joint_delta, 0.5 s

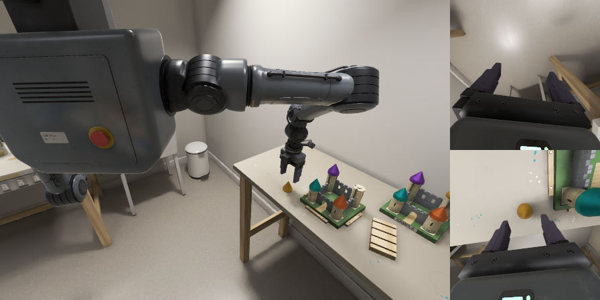R joints 30 88 -61 102 -60 -8 -24, 315 -540 944, 0 0 -100, -82 -57 0, 64. L joints 0 -1 17 99 -5 -99 -12, 420 349 876, 0 0 -100, 0 100 0, 94. Torso joints 557. Base. Camera -437 -318 1515, 86 6 -51, 5 -100 -3

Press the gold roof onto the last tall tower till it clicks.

R493482495479507497490500 B500500500
